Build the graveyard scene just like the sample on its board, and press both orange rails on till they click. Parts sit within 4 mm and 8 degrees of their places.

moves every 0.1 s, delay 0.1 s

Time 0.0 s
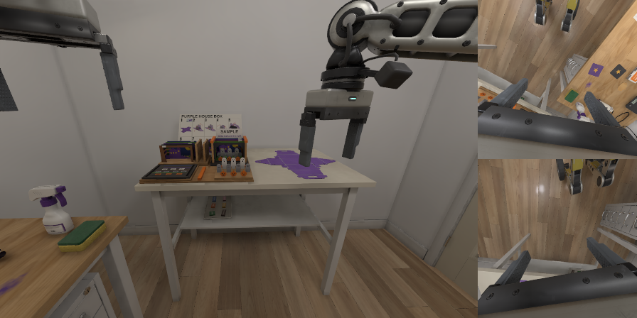C519 R545529325500600500407500464110e597493278 L439503309500600500407500463110e433478243 E478519

hold
R500498500 L500498500
R500494500e500494500 L500494500e500494500
R500489500e500488500 L500489500e500488499
R500484500e501483500 L500484500e499482499
R500479500e500480500 L500480500e500480500
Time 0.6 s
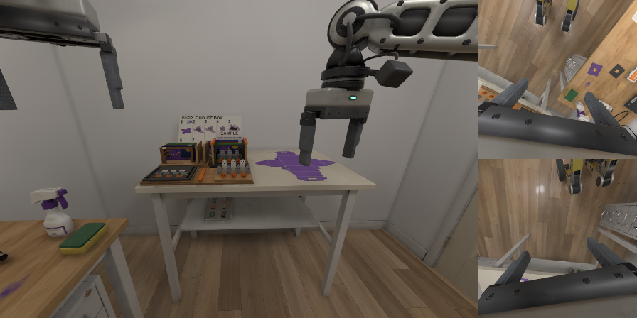C519 R545528325500600500407500464110e597493278 L439503309500600500407500463110e433479243 E478519

R500475500e499478500 L500475500e502480502
R500475500e498478499 L500474500e502481503
R500478500e499479500 L500477500e501481502
R500480500e500480500 L500480500e500480501
R500481500e500480500 L500482500e499480499
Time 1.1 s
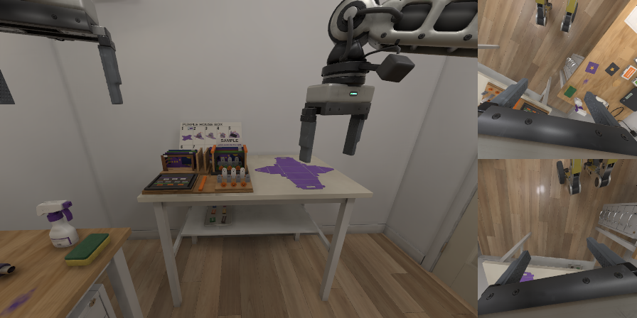C519 R545527325500600500407500464110e596493278 L439501308500600500407500463110e433479244 E478519

R500481500e500480500 L500481500e500480500
R500481500e500481500 L500481500e500480500
R500480500e500481500 L500480500e500480500
R500481500e501481500 L500481500e499480500
R500481500e500480500 L500481500e500480500
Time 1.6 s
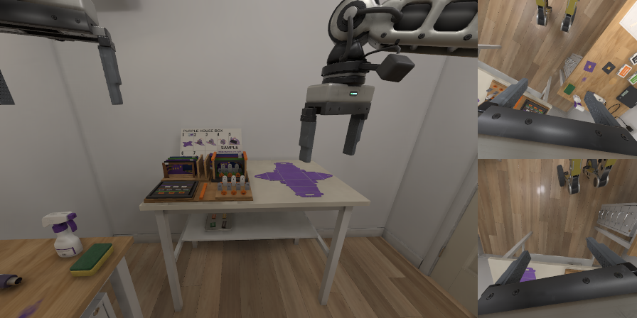C519 R545527325500600500407500464110e596493278 L439501308500600500407500463110e433479244 E478519

R500480500e500480500 L500480501e500480501
R500480500e500480500 L500480501e500479500
R500480500e500479500 L500480500e500479500
R500480500e500480500 L500479500e500479500
R500479500e500479500 L500479500e500479500
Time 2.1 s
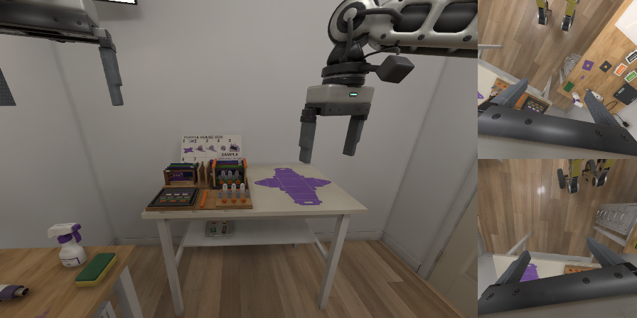C519 R545527325500600500407500464110e596493278 L439501309500600500407500463110e433479244 E478519

R500480500e500479500 L500480500e500479499
R500481500e500480500 L500481500e499479499
R500484500e502482501 L500484500e498478497
R500490500e502486501 L500490500e498483497
R500496500
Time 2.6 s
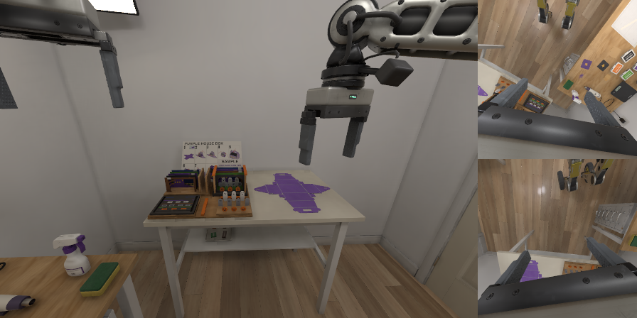C519 R545528325500600500407500464110e597493278 L439503309500600500407500463110e433479244 E478519

L500499500
hold
hold
hold
hold
B501500494
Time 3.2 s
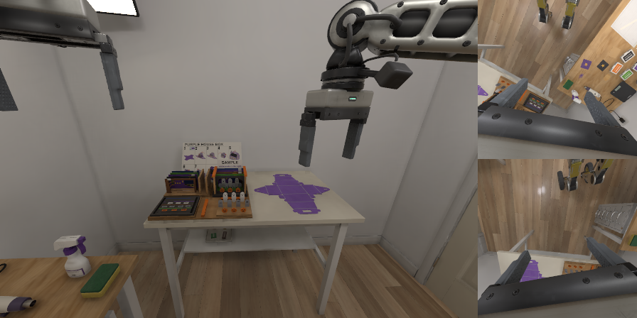C519 R545529325500600500407500464110e597493278 L439503309500600500407500463110e433478243 E478519

B504500481
B508500466
R501500501 L501500501 B511500453
L501500501 B513499442
R501500500 B514499434
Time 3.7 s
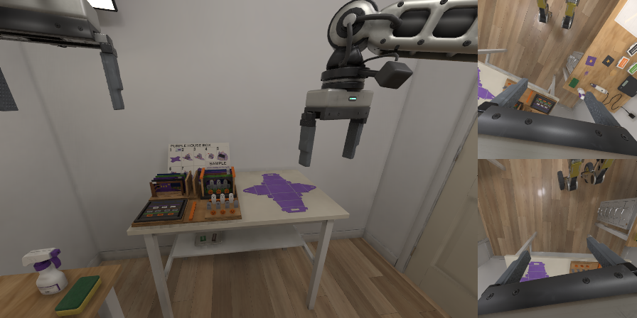C519 R545528325500600500407500464110e597493278 L439503309500600500407500463110e433478243 E478519

B515499430
L501500501 B516499431
B515499434
B513499441
B510499451
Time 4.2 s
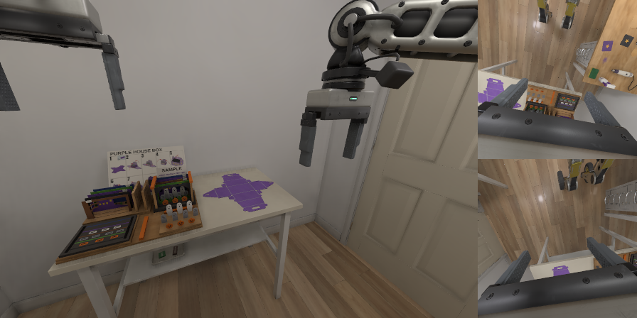C519 R545529325500600500407500464110e597493278 L440503309500600500407500463110e433478243 E478519

R500499499 B508500464
L499499499 B505500478
L498500499 B503500492
R499500500 B506500500
R499500500 L499500499 B514500501
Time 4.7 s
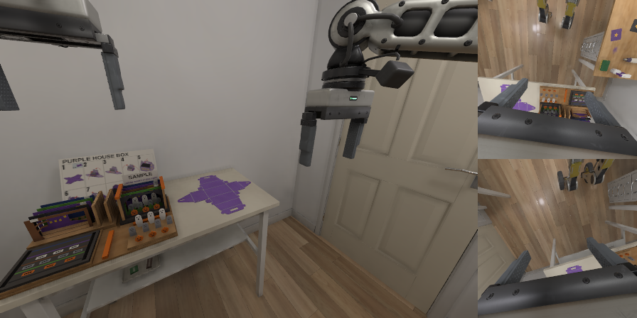C519 R545528325500600500407500464110e597493278 L440503309500600500407500463110e433478243 E478519

B524500500
B533500500
B541500500
B549500499
B555500499
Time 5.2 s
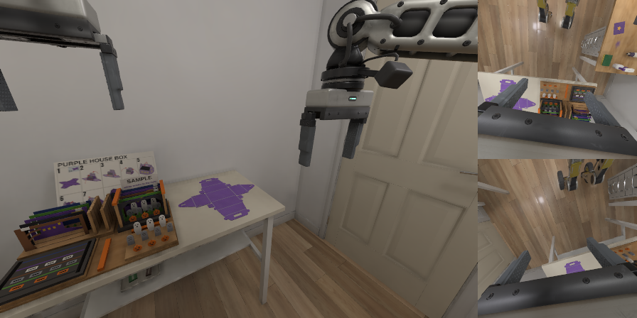C519 R545528325500600500407500464110e597493279 L439503309500600500407500463110e433478243 E478519

B560500500
L500500501 B563500500
B566500500
B568500500
B568500500
